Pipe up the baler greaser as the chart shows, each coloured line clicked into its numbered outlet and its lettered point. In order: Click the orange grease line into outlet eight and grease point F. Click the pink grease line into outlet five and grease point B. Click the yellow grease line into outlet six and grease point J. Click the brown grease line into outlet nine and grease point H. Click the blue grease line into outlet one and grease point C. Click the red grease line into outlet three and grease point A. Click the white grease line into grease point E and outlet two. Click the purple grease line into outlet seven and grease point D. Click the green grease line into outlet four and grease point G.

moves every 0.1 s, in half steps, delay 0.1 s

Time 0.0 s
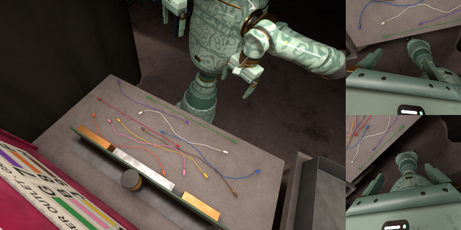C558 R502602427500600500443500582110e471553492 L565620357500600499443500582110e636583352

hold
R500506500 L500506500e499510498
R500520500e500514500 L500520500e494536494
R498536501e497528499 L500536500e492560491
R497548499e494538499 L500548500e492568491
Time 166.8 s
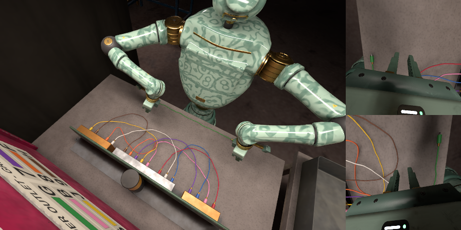C558 R470691377476597509539501592024e430618416 L589690306520597484439499421024e641604305

R509504560501534502500 L555502532500466500500
R506502548503522501500 L545502527500478500500
R504502533502510499500 L528502518502490499500e530512519
R503502517 L512500509e515508509
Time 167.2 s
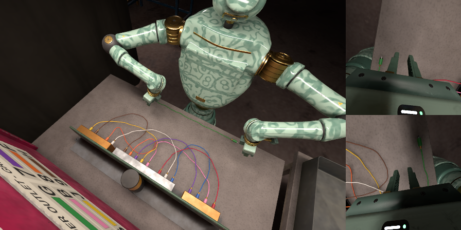C558 R471692389478597515557500582024e429621423 L599690312522597488456499410024e652607311

R501500506 Le504504502
hold
hold
hold
B495495500
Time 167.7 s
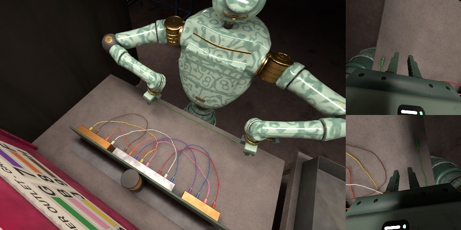C558 R472692390479597515558500582024e428621425 L600691312523597489457500410024e654608312

B487487500
L500498504 B479479500
B474474500
B472473500
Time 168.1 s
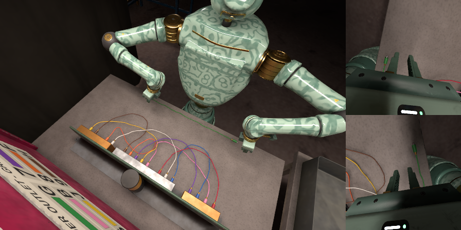C558 R470692396479597515558500582024e427621431 L599691318523597489457500410024e652608319

B475475501
B481481501
B490490500
hold
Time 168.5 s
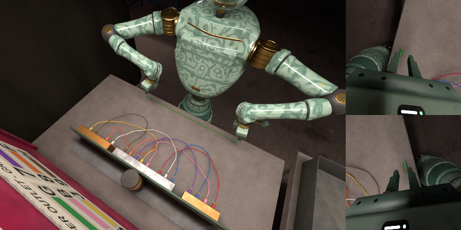C558 R466692411479597514557500582024e423621445 L595690334523597489457500410024e649608333

L501502494500500500500
hold
hold
hold
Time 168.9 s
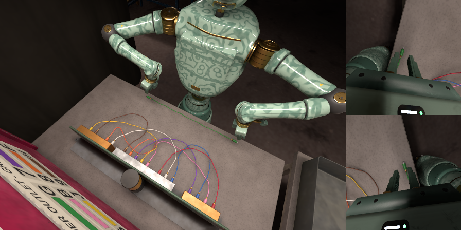C558 R466692411479597515557500582024e423621446 L595691333523597489457500410024e648608334

hold
hold
R500512500500496500500 L500512500500504500500
R498524501500492500500 L500522500500510500500
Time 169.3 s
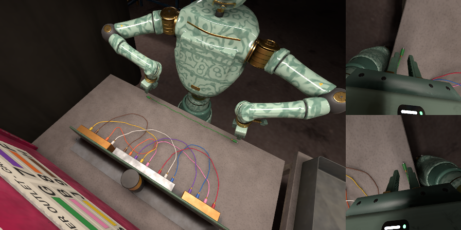C558 R466692411479597515557500582024e423621446 L595691334523597489457500410024e648608334

R497526499500490500500 L500524500500510500500
R499520498500492500500 L500520500500508500500
R500512500
R500504500500498500500 L500502500
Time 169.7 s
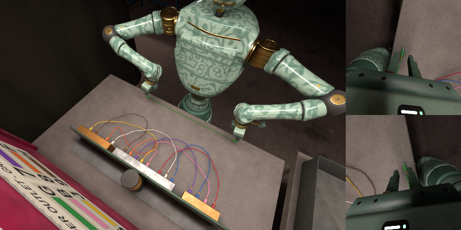C558 R466697411478597514552500585024e423623446 L595695334523597487451500413024e647609333

L500500500
hold
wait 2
R501508502 L499508503
R502520503 L499522503
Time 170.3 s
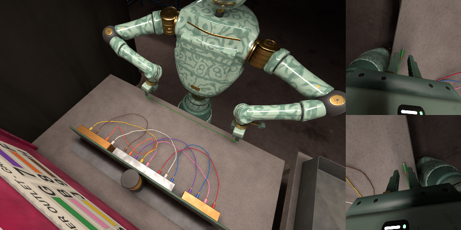C558 R466697411478597514552500586024e423623446 L595696334522597487451500413024e647610333

R502536503500498500500 L499538503500502500500
R502544503 L499546503
R504540502 L499542503500502500500
R502530499 L501532502
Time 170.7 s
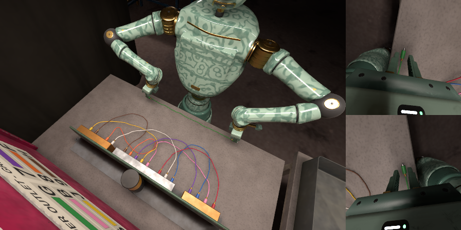C558 R466704412478597514551500586024e424627445 L595703334522597487450500413024e644613331

R500522500 L500522500
R500516500 L500516500
R501508502 L500508500
hold
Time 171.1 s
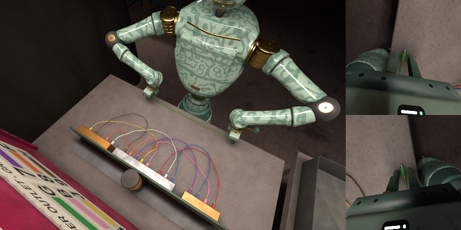C558 R466710412478597513551500586024e425630445 L595709334522597487450500414024e642616330

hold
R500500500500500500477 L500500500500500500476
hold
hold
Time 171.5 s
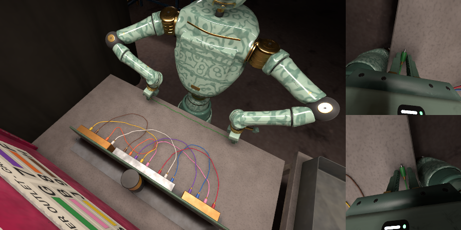C558 R466710412478597513551500586012e425630445 L595709334522597487450500414012e642616330

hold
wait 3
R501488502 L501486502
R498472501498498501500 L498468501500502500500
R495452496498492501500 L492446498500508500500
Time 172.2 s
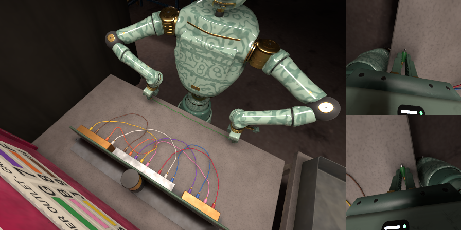C558 R466708412478597513551500586012e425630445 L595707334522597487450500414011e642615330

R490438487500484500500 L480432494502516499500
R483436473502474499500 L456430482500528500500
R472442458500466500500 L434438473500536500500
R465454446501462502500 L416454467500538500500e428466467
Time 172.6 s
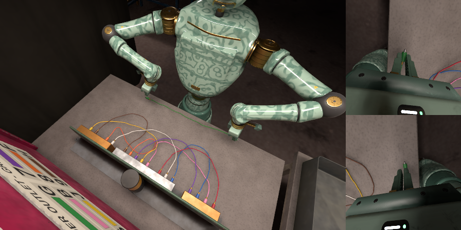C558 R464696408476597509538500593000e423622445 L588694332520597484437500422011e642609330

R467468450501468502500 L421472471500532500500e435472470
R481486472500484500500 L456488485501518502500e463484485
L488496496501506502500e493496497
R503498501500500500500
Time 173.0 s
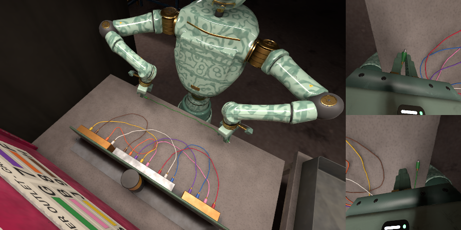C558 R458691399475597505520500598000e423615444 L575689327517597481424500435011e630604325

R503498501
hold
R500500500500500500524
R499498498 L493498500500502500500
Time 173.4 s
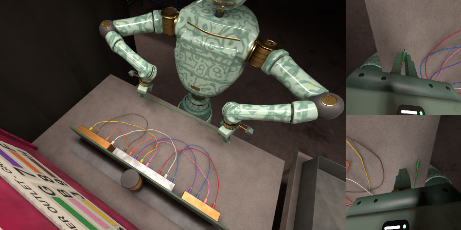C558 R458690399475597505520500598000e422616444 L575688327517597481424500435011e631604325

R498494497 L482498494500504500500
R494490490 L464496487500512500500
R491486485 L449496482500522500500
R489484481 L439494481498532501500
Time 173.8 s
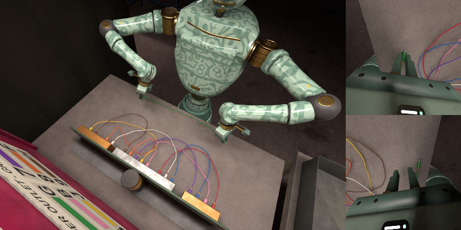C558 R457689398475597505520500598024e422615444 L570688325516597480420501440011e627603323

R487482480 L436494480498534501500
R489482478 L439494481500532500500
R492484484 L444496481501528502500
R493490488 L456496485501520502500
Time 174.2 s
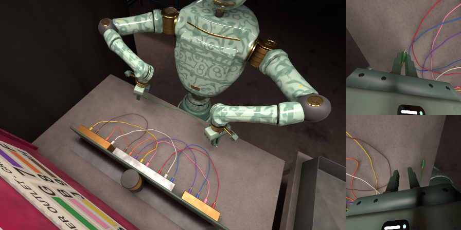C558 R455686393475597505520500598024e423613443 L557687321511597477408501461011e616602321

R496492493 L470496490498510501500
R498496497 L483498496498504501500
hold
hold
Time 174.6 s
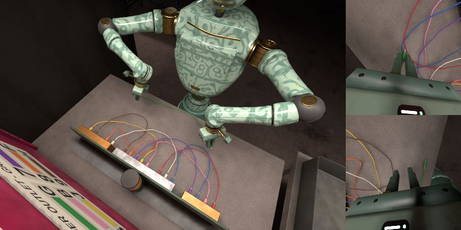C558 R454684392475597505520500598024e423612442 L551687319508597476405500468011e611601320

hold
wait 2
B503499500
B508497500
B514496500
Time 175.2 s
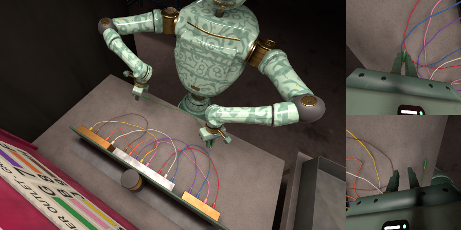C558 R453684392475597505520500598024e422612442 L551687319508597476405500468011e610602320

B518494500
B521493500
B524492500
B525492500
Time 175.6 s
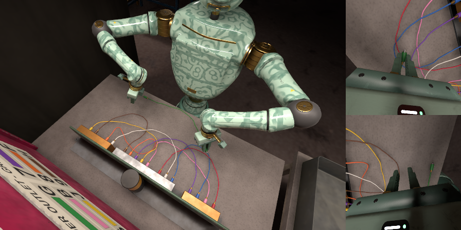C558 R447685386475597505520500598024e417612437 L544687313508597476405500468011e605602315

B524493500
B523493500
B520494500
R501498502 B516495501
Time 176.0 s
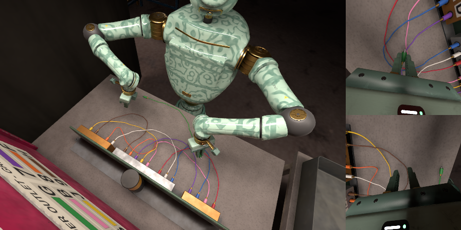C558 R439685379475597505520500598024e409612430 L536687306508597476405500468011e597602308

L501498502 B511496500
B506498500
hold
hold
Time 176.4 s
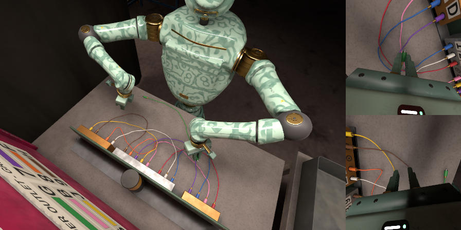C558 R436685376475597505520500598024e405612426 L533687303508597476405500467011e593601304

hold
hold
L497500499
L486498499500504500500
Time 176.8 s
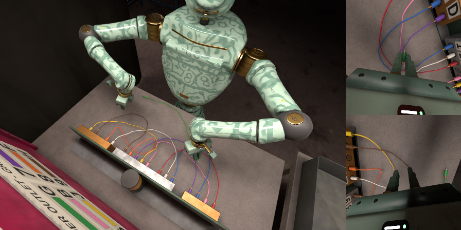C558 R436684376475597505520500598024e405612426 L533687303508597476405500467011e593601304

L471498499500508500500
L452500499500520500500
L440500497500530500500
L435498498500536500500
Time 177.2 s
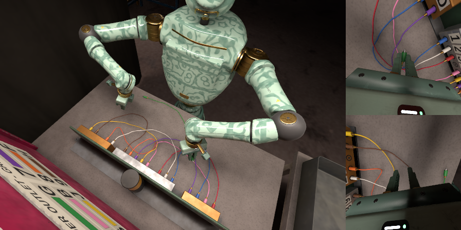C558 R436684376475597505520500598024e405612426 L526687302506597475403500477011e588601304

L435498498501536502500
L435500498501536502500
L433500499499538503500
L433498499498538501500
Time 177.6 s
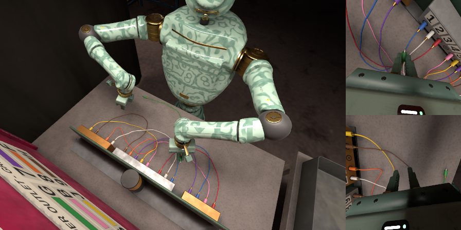C558 R436684376475597505520500598024e405612426 L512687302499597475400500504011e578602304

L435498498498536501500
L435500498501536502500
L436504495501536502500
L438512494500536500500
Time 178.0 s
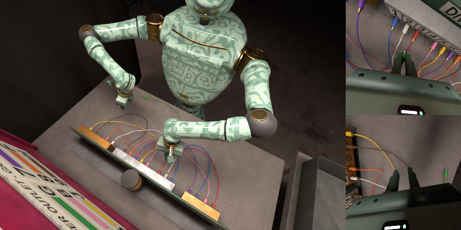C558 R436684376475597505520500598024e405612426 L498687301492597476405500531011e568603306

L439520493498534501500
L452532490499524503500
L469544488501514502500
L484540489
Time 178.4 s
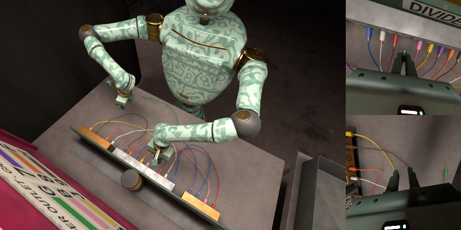C558 R436684376475597505520500598024e405612426 L486692300487597478413500550011e559607308

L494526494
L499512498
L502504499
hold
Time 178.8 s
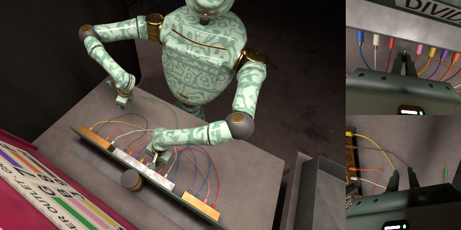C558 R436684376475597505520500598024e405612426 L484698298487597479414500551011e557612309

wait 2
L497498495
L493498488499498498500
L491498485
L490498483
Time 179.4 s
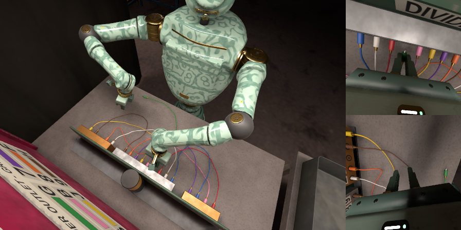C558 R436684376475597505520500598024e405612426 L484697297487597478414500551011e556612310

L491498482
L492500484
hold
hold
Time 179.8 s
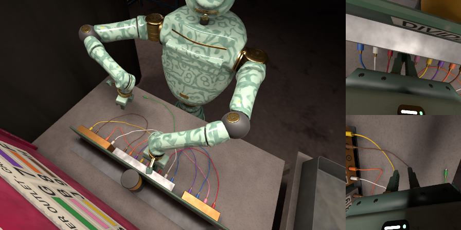C558 R436684376475597505520500598024e405612426 L482697294488597479414500550011e554613310

hold
L494500487497500502500
L491500482495500503500
L489498478
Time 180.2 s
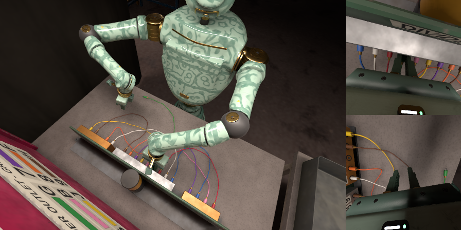C558 R436684376475597505520500598024e405612426 L481697293488597478414500550011e554614311

L489498478495500503500
hold
hold
L496498490497500502500
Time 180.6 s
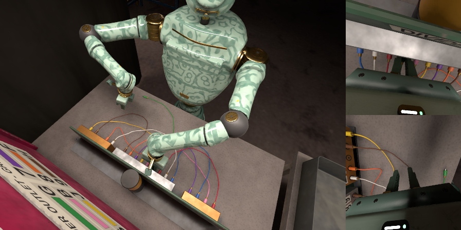C558 R436684376475597505520500598024e405612426 L481697292487597478414500550011e553614311

L499498498498500501500
L500498500500500500500
L501498502
L501498502
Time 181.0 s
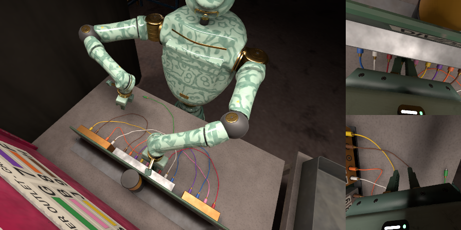C558 R436684376475597505520500598024e405612426 L481698292488597478414500550011e553614311

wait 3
L501498502500500500513
hold
hold
L501498502
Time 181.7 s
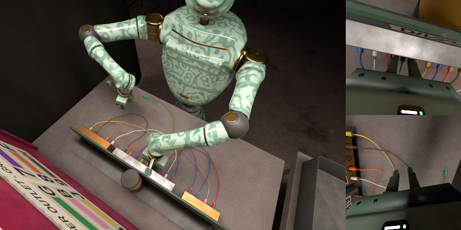C558 R436684376475597505520500598024e405612426 L481697293487597478414500550024e554614311

hold
hold
R505500504 L502488503
R511502507 L503478505500498500500
R520506514500502500500 L505466509500492500500
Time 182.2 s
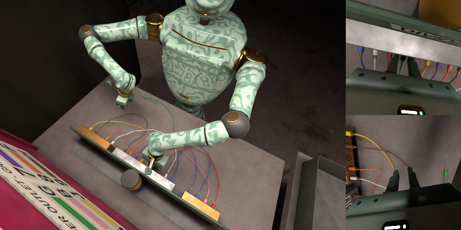C558 R436685376475597505520500598024e405612426 L481696293487597478414500550024e554613311

R528510518500504500500 L507462512500486500500
R536512525500506500500 L507466512500478500500
R544516529500508500500 L509476511500470500500
R547516530500508500500 L507480512500466500500
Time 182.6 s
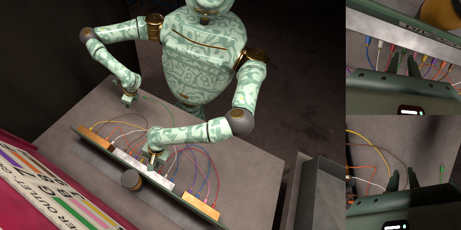C558 R443687380475597506524500597024e405614424 L483689295490597477408500539024e555608310

R544516529500508500500 L507482512502464499500
R539514525500506500500 L508484514501466497500
R535512523500506500500 L509484515499466498500
R528510518 L509486518500466500500
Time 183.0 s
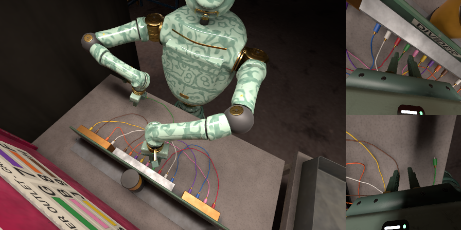C558 R452690386475597507529500596024e407618420 L484686298497597475401501514024e553605311

R521508515500502500500 L511486519500468500500
R515504509 L511488519500476500500
R510502505 L509492515500486500500
L506496510
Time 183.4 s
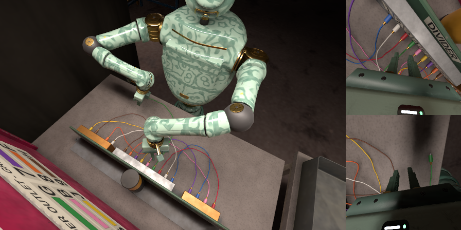C558 R456692389475596507530501595024e408620417 L486683301502597475400500494024e553603311

R501500502
hold
hold
B499500500
B492497500
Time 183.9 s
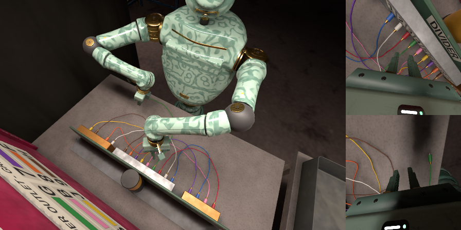C558 R456692389475597508530500595024e408620417 L487683302502597475400500493024e553602311

B480492500
R501498506 B467487500
B459484500
B459484500
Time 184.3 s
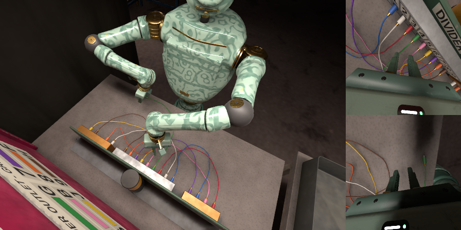C558 R457692396475597508530500595024e410620425 L488683310502597476400500493024e554602319

B466487500
B479492500
hold
hold
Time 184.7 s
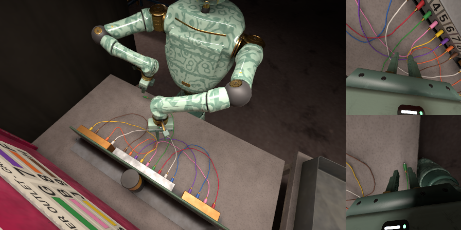C558 R460692413475597507530501595024e412620440 L491682326502597475400500493024e557602334

hold
hold
hold
L501498502
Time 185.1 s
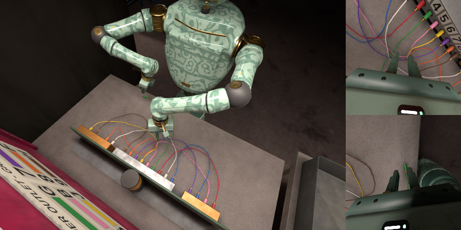C558 R460692412475597508530500595024e412620440 L491683325502597475400500493024e557602334

hold
hold
hold
R501512502
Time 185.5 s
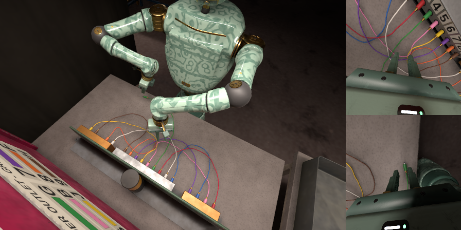C558 R460692412475597508530500595024e412620440 L491683325502597475400500493024e557602334

R501524502500498500500
R501526502
R501520502500498500500
R503512501
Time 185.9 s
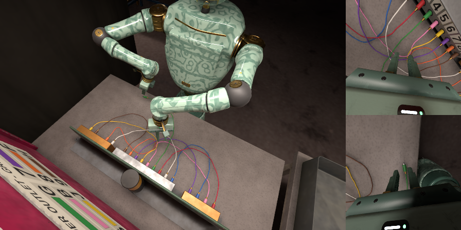C558 R460696412475596508529500596024e412623440 L491683325502597475400500493024e557602334

hold
hold
hold
hold
R501510502
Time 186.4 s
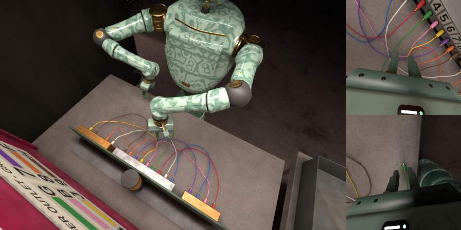C558 R460697412475597507529500596024e413624440 L491683325502597475400500493024e557602334

R501522502500502500500
R501534502500506500500
R503542501499506498500
R503540501499504498500e506514494
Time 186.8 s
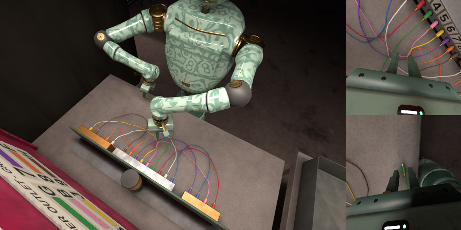C558 R460703412475597508531500595024e413626440 L491683325502597475400500493024e557602334

R501532502e505504490
R500522500
R500514500
R500508500
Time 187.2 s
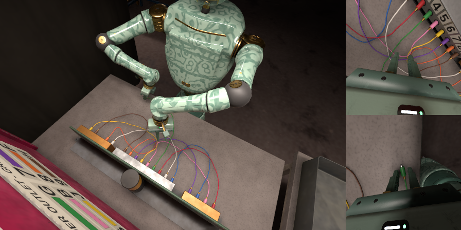C558 R460709412476597508532500595024e414629438 L491683325502597475400500493024e557602334

hold
R500502500500500500476
hold
hold
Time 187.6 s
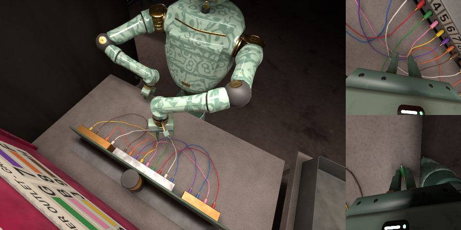C558 R460710413476597508532500595012e415629438 L491683325502597475400500493024e557602334

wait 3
R500488500
R500474500
R497454495500494500500
R492438486500486500500
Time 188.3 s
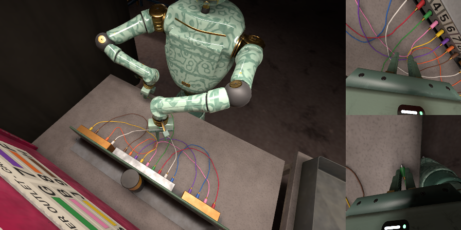C558 R460707412476597508532500595012e414628438 L491683325502597475400500493024e557602334

R478432469500478500500
R466436453501470502500
R455450438501464502500
R451464432500464500500
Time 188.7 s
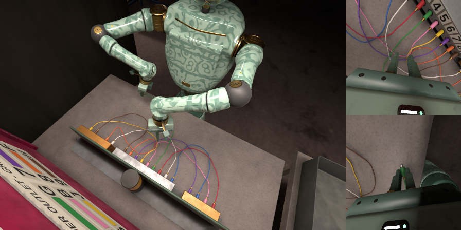C558 R456694406475597504517500598012e412617439 L491683325502597475400500493024e557602334

R456476436500470500500
R464484445500476500500
R474490462498484501500
R483494475
